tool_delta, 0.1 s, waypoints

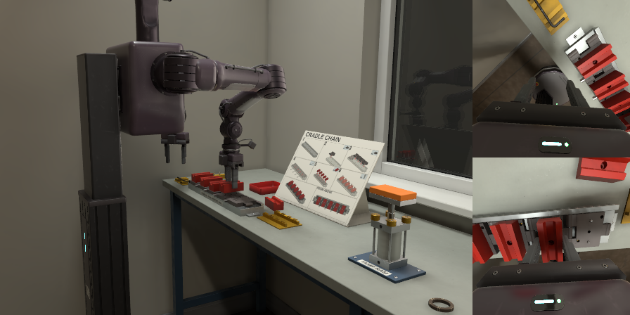R -18 389 1638, 1 100 0, 48 0 -88, 40. L -257 340 1860, 0 100 0, 97 0 -26, 60. Base. Camera 471, 0 17 98, 100 0 0

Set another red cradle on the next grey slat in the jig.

R500500504501500499490 L500500500499501500500 B500500500
